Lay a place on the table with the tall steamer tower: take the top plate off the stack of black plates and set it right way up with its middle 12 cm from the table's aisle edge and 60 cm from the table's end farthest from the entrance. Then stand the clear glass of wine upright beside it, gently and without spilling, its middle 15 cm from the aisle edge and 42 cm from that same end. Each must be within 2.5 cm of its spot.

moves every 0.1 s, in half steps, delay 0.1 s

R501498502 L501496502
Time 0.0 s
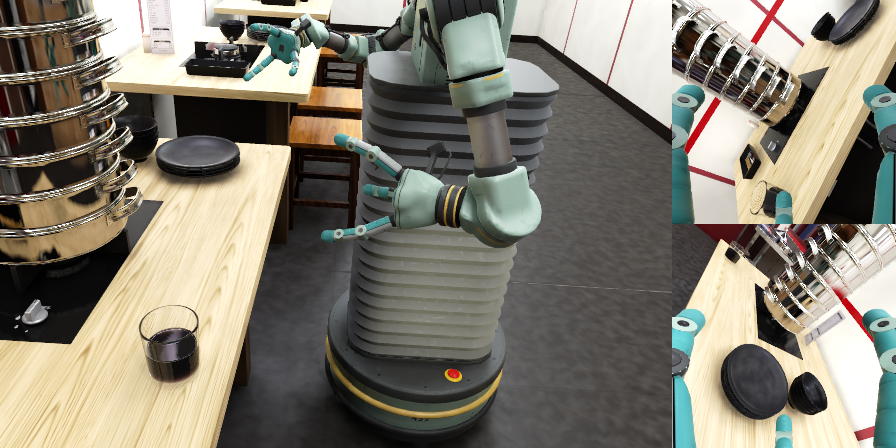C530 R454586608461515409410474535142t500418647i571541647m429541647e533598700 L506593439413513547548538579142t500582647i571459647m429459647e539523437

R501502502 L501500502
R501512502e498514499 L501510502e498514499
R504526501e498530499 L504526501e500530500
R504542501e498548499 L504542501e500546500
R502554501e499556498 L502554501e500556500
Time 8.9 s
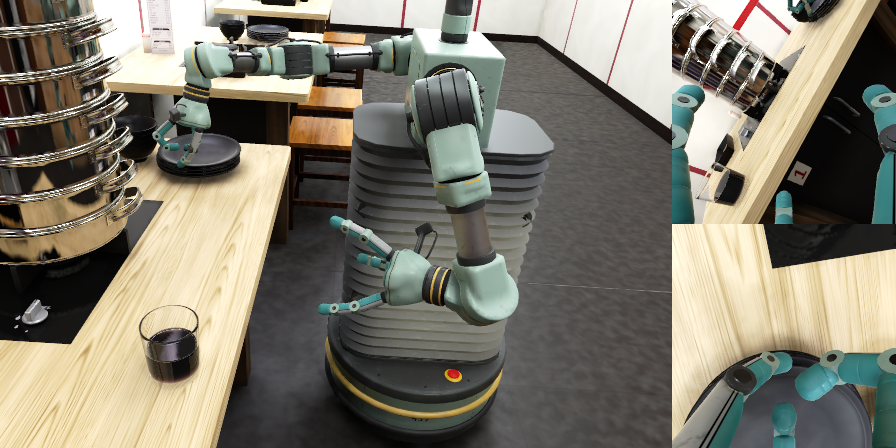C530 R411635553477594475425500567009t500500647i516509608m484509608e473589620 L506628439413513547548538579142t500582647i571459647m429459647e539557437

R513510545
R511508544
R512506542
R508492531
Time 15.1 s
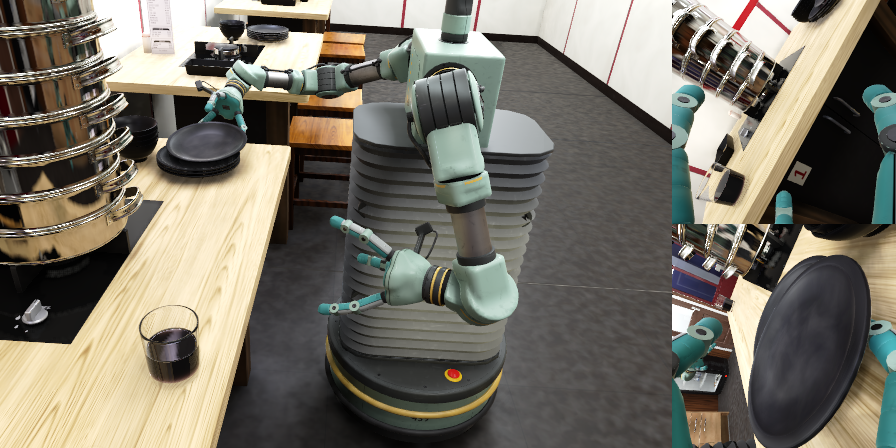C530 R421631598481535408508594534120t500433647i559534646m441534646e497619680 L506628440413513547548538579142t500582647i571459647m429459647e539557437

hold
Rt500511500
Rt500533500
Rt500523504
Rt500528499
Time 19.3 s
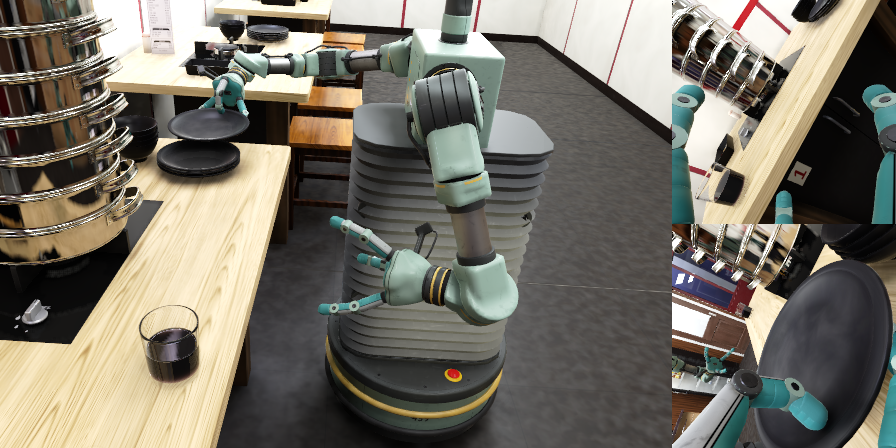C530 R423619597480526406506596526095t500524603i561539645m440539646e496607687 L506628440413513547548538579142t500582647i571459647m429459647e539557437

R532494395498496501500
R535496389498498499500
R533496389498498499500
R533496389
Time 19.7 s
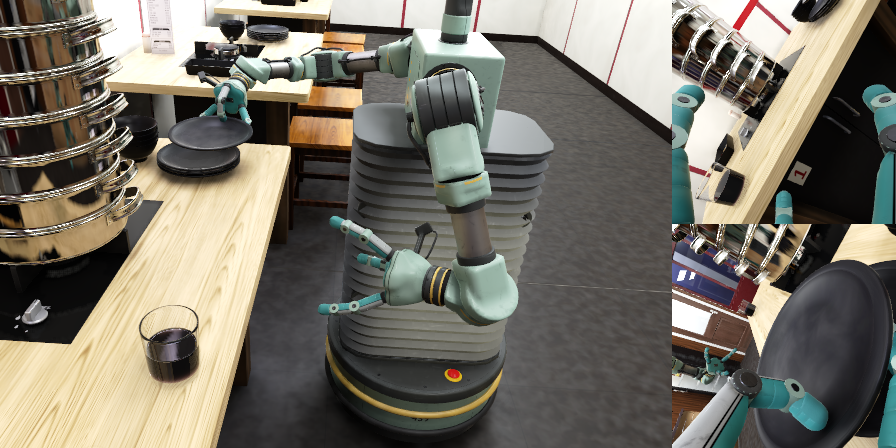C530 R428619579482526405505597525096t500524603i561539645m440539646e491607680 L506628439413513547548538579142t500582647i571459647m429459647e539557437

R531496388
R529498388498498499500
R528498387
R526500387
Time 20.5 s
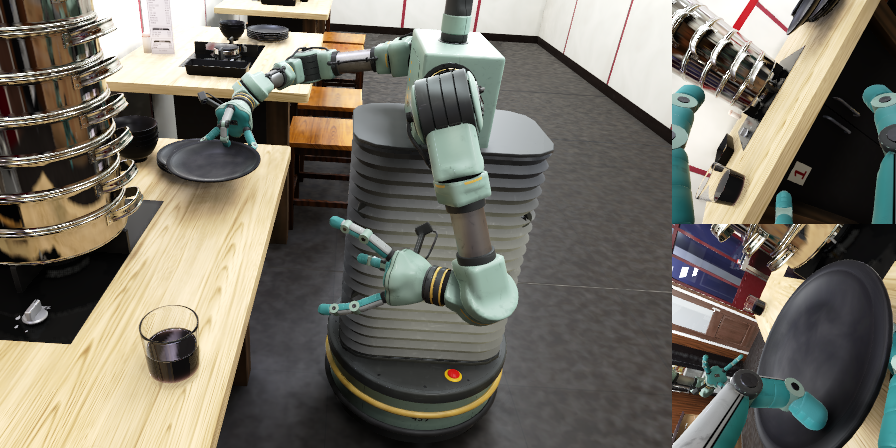C530 R437620539484525405504597525095t500524603i561539645m440539646e478601656 L506628439413513547548538579142t500582647i571459647m429459647e539557437

R515504386498498499500
R515506386
R512508385
R512508385499498502500
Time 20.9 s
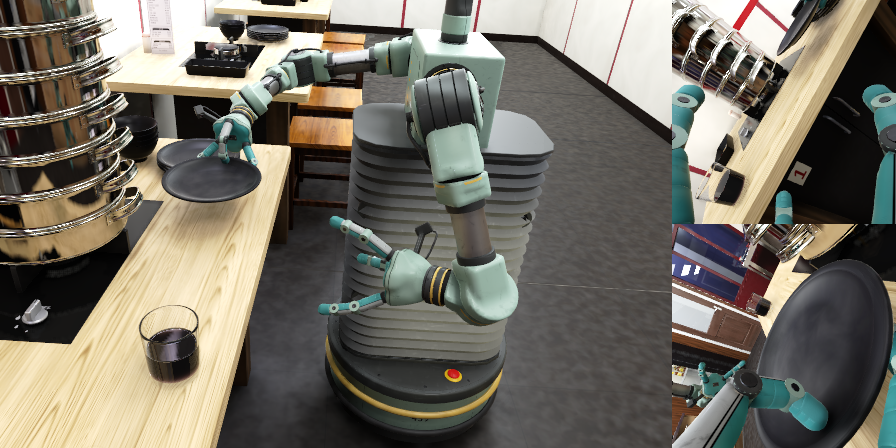C530 R439622518486525404504597524095t500524603i561539645m440539646e474600638 L506628439413513547548538579142t500582647i571459647m429459647e539557437

R507508386
R507508386
R507510388498500499500
R506512390
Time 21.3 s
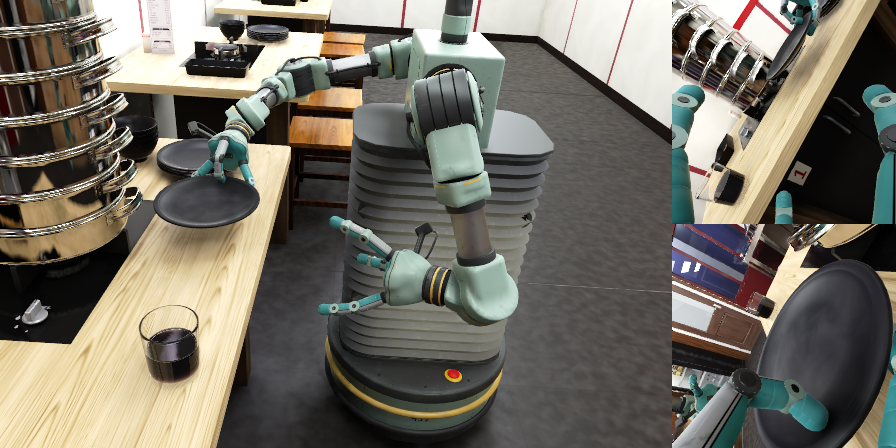C530 R441624498487525404503597524096t500524603i561539645m440539646e476603617 L506628439413513547548538579142t500582647i571459647m429459647e539557437

R500524405500500500500
R495538426502500501500
R490550458
R489550480502500501500
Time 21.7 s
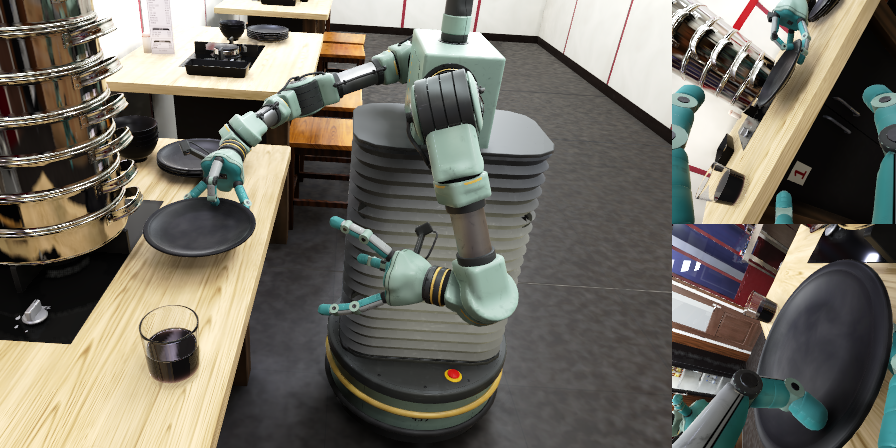C530 R440629481487525404504597525095t500524603i561538645m440538646e483611598 L506628439413513547548538579142t500582647i571459647m429459647e539557437

R490542497502500501500
R498530501
R501518502
hold
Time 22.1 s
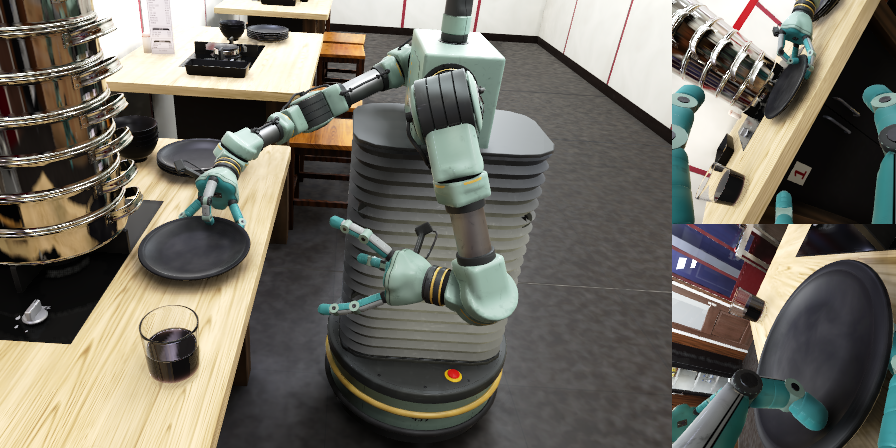C530 R438637480488526404504597526095t500524603i561538645m440539646e487615593 L506628440413513547548538579142t500582647i571459647m429459647e539557437

hold
hold
R503496505t500501500i499497501m501497501 L495494497505492497500t500497500i497502500m503502500
Ri500499500m500499500 L486488490510486492500t500495500i496503500m504503500
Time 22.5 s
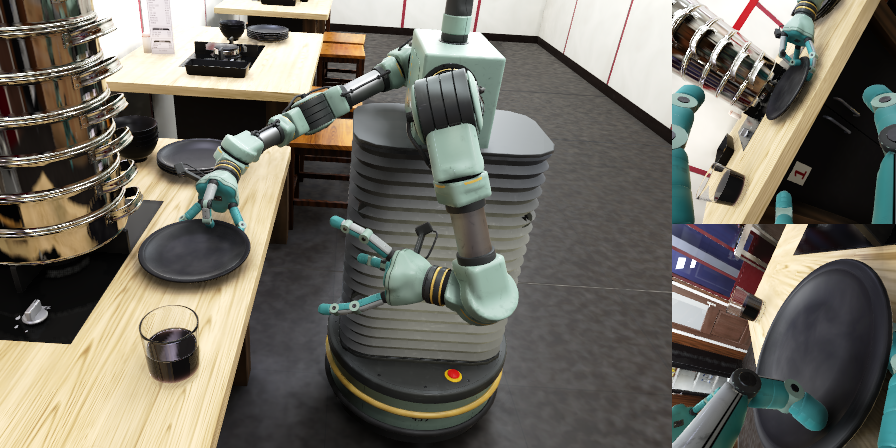C530 R438638479488526404504597526095t500524603i561538645m440538646e487615593 L506628439413513547548537579142t500581647i570459647m430459647e539557437

R502494507t500499500i501501500m499501500 L477482484518476486500t500495500i496502500m504502500
R504494509t500498501i502501500m498501500 L470480482523470483500t500496500i496502500m504502500
R505494520t500497501i503502500m496502500 L468478481525466482500t500497501i495503501m505503501
R508494533t500496501i504502500m496502500 L466478479527466482500t500487503i481511504m519511504
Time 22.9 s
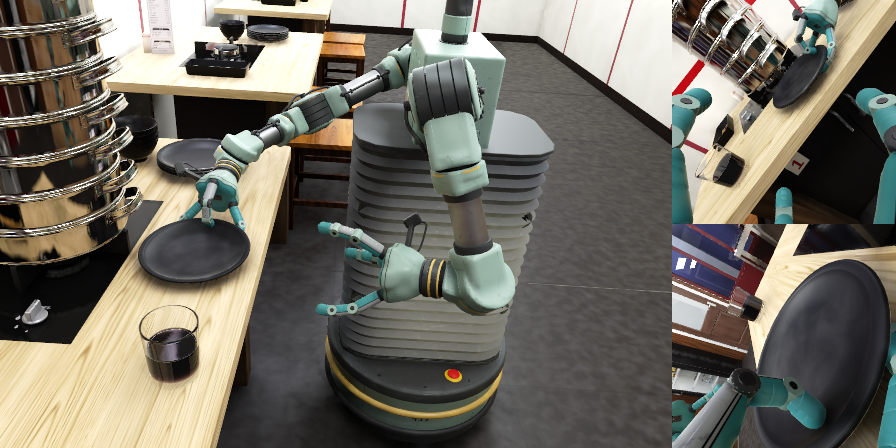C530 R438637480488526404504597526096t500522604i562539646m438539646e486615595 L501625436407516534537523590134t500575647i565463647m435463647e537552439

R508494548t500477524i510505500m490505500 L467478477527466482500t500498501i495503501m505503501
R510492558t500457535i511504500m489504500e472492573 L467478477527466482500t500489502i485509502m515509502
R512482571t500441535i510504500m490503500e466478588 L466478479525466482500t500506498i510494497m490494497
R512468582502500501500t500443522m494502499e462462598 L466476479525466482500
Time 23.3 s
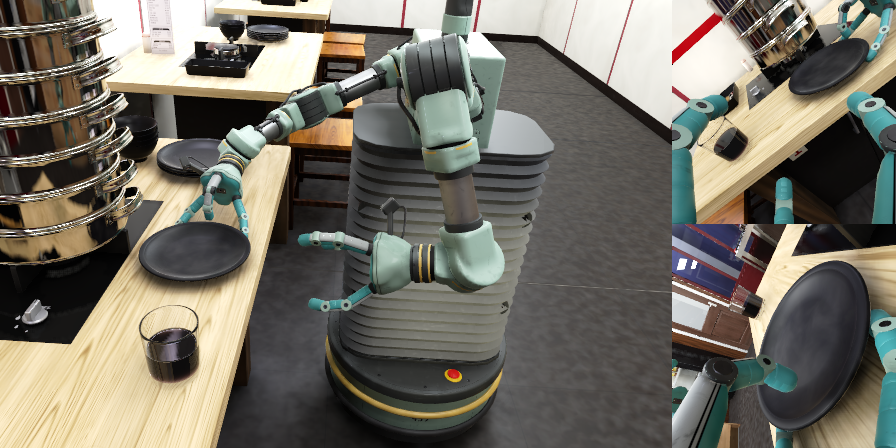C530 R440636489487526404503597526109t500483638i574542646m426542646e481614608 L495622431404522517519504598110t500567649i553470649m447470649e534544443

R510434579t500439510i501501500m499500500e461436595 L466476479525466482500
R506402570t500457502i496498501m504498501e462408581 L466476479525468482500
R502380563t500473498i495497501 L467478477525468482500
R499378566502498499500t500489497m503499500 L467478477525466482500
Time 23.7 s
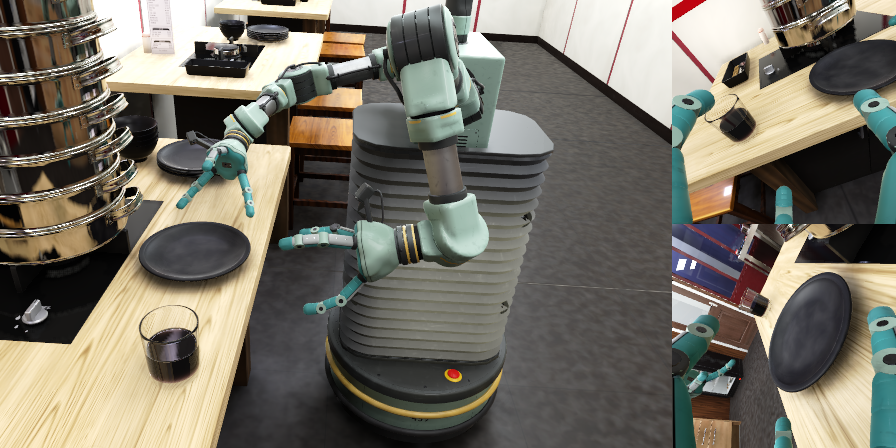C530 R440623502487526404503596526142t500423648i572541647m428541647e474599624 L488619426405531502498488599133t500574647i564463647m436463647e528536450

R494390577t500495499 L467480477525466482500
R488400592 L464478478525466482500
R480416606 L464480478525466482500
R478426614502500501500 L464480478525466482500
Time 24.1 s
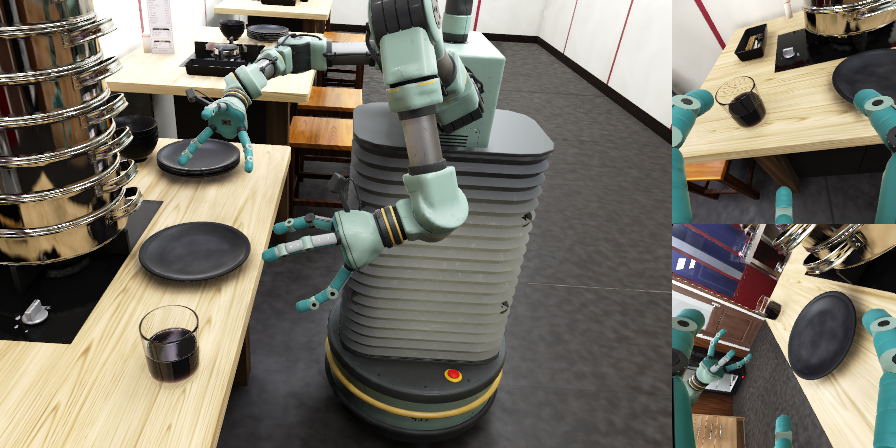C530 R438605517487528405504596527142t500418647i571541647m429541646e473586639 L482616421410542489476474593133t500575647i565463647m435463647e521529459

R477438620 L464482478525466482500
R476446622 L465482476525466482500
R473456625 L465482476525466482500
R474464623 L463484476526466480500
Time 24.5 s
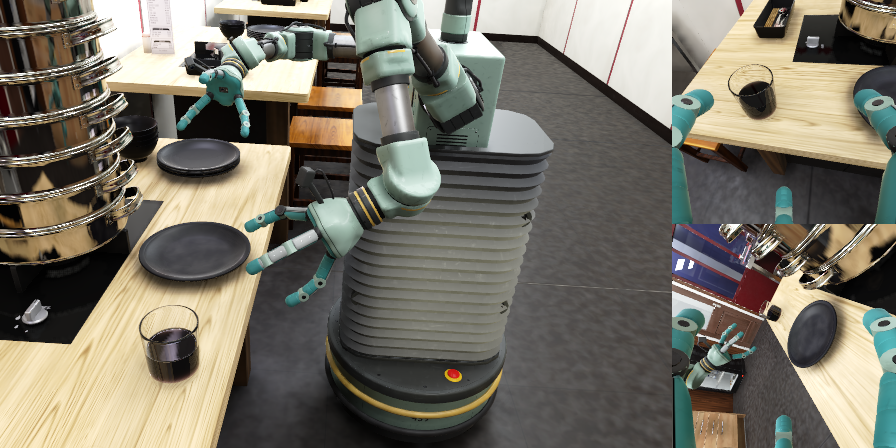C530 R433596538487529405504596528142t500418647i571541647m429541646e476584655 L476614417419554479455463581133t500575647i565463647m435463647e513525469

R478472608502498499500 L463484476526466480500
R483480587 L463484476526466480500
R491488551 L465484476525466482500
R498494524500500500500 L465486474525466482500
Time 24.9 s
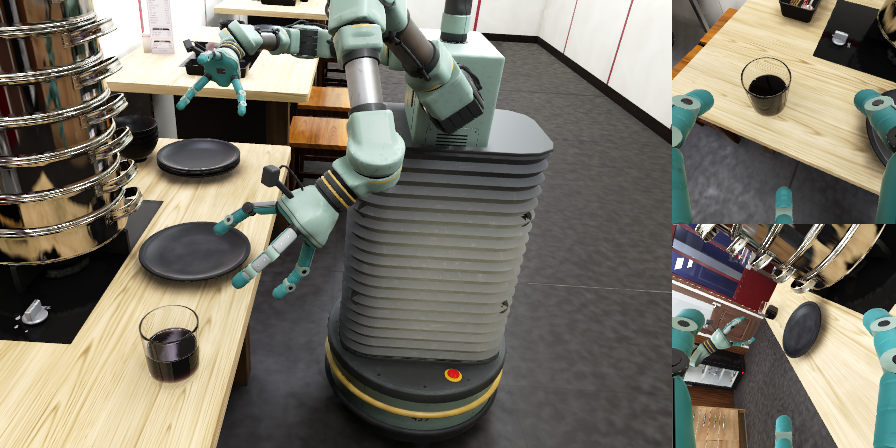C530 R429592554488530405504595529142t500418647i571541647m429541646e479585665 L469612412431567473435458563133t500575647i565463647m435463647e506523478

L465488474525466482500
L463488474525466482500
L463486476525466482500
L463484476525466482500
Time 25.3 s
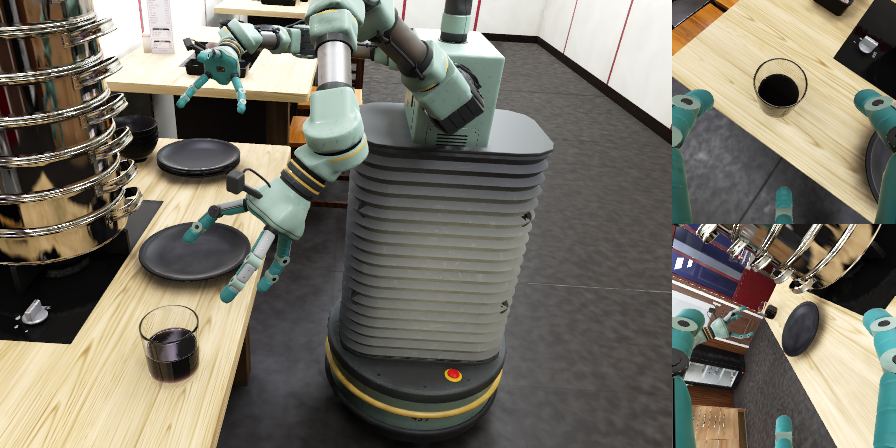C530 R429592555488530405504595529142t500418647i571541647m429541646e479585666 L463611407444578472420458542133t500575647i565463647m435463647e500526482

L465486476525466482500
L463486474525466482500
L463488474527466482500
L465488474525466484500
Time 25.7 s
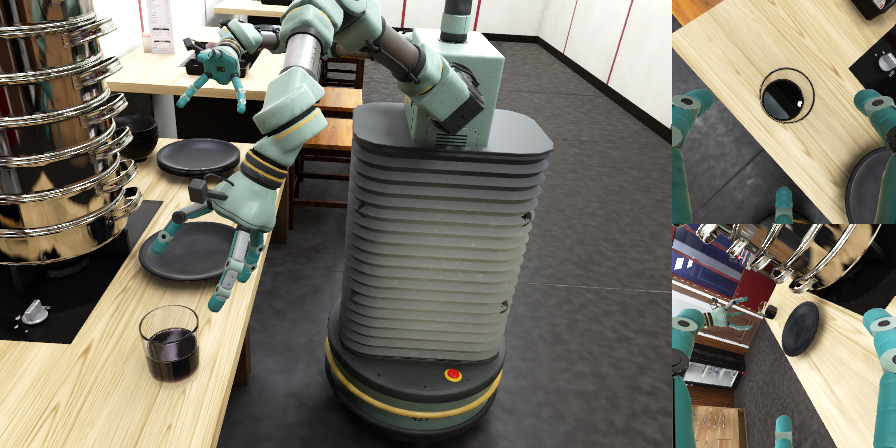C530 R429592555488530405504596529142t500418647i571541647m429541646e479585666 L456609402459588476409463519133t500575647i565463647m435463647e495533482

L473490478522470485500
L479490484518476488500
L488492491510484492500
hold
